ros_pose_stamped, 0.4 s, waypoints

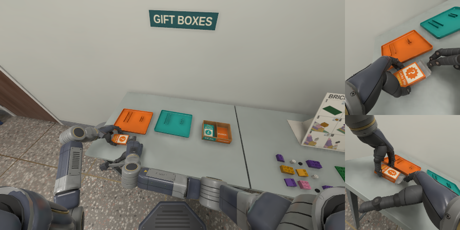R 410 229 13, 28 31 -91, 96 -1 29, 96, tips 86 -23 92, 17 104 124, 4 107 125, -10 38 59, -21 38 54. L 481 320 18, -4 -26 -96, -99 16 0, 53, tips 15 -13 124, 24 -81 125, 7 -81 125, -10 -43 56, -22 -42 50. Base. Head 0 49. Camera 111 2 649, 66 0 -75, 0 -100 0
right_pose: {position: {x: 0.4101, y: 0.2295, z: 0.0127}, orientation: {x: -0.679, y: -0.703, z: -0.213, w: 0.007}}
right_gripper: {position: 0.0960}
right_thumb: {thumb_x: 0.0862, thumb_y: -0.0234, thumb_z: 0.0919}
right_index: {index_x: 0.0165, index_y: 0.1041, index_z: 0.1241}
right_middle: {middle_x: 0.0036, middle_y: 0.1069, middle_z: 0.1252}
right_ring: {ring_x: -0.0095, ring_y: 0.0378, ring_z: 0.0591}
right_little: {little_x: -0.0211, little_y: 0.0380, little_z: 0.0541}
left_pose: {position: {x: 0.4810, y: 0.3202, z: 0.0177}, orientation: {x: 0.644, y: -0.753, z: 0.086, w: 0.103}}
left_gripper: {position: 0.0530}
left_thumb: {thumb_x: 0.0153, thumb_y: -0.0128, thumb_z: 0.1244}
left_index: {index_x: 0.0237, index_y: -0.0809, index_z: 0.1253}
left_middle: {middle_x: 0.0070, middle_y: -0.0806, middle_z: 0.1250}
left_ring: {ring_x: -0.0103, ring_y: -0.0433, ring_z: 0.0558}
left_little: {little_x: -0.0220, little_y: -0.0422, little_z: 0.0504}
base: {forward: 0.0000, left: 0.0000, turn_left: 0.000}
head: {pan: 0.001, tilt: 0.849}

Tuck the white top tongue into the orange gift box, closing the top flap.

right_pose: {position: {x: 0.4103, y: 0.2359, z: 0.0087}, orientation: {x: -0.678, y: -0.703, z: -0.213, w: 0.007}}
right_thumb: {thumb_x: 0.0862, thumb_y: -0.0235, thumb_z: 0.0918}
right_index: {index_x: 0.0159, index_y: 0.1043, index_z: 0.1242}
right_middle: {middle_x: 0.0041, middle_y: 0.1073, middle_z: 0.1252}
right_ring: {ring_x: -0.0096, ring_y: 0.0379, ring_z: 0.0587}
right_little: {little_x: -0.0206, little_y: 0.0381, little_z: 0.0542}
left_pose: {position: {x: 0.4810, y: 0.3200, z: 0.0178}, orientation: {x: 0.644, y: -0.753, z: 0.086, w: 0.103}}
left_gripper: {position: 0.0379}
left_thumb: {thumb_x: 0.0166, thumb_y: -0.0238, thumb_z: 0.1234}
left_index: {index_x: 0.0230, index_y: -0.0734, index_z: 0.1246}
left_middle: {middle_x: 0.0063, middle_y: -0.0773, middle_z: 0.1241}
left_ring: {ring_x: -0.0104, ring_y: -0.0435, ring_z: 0.0557}
left_little: {little_x: -0.0215, little_y: -0.0417, little_z: 0.0512}
head: {pan: 0.003, tilt: 0.849}
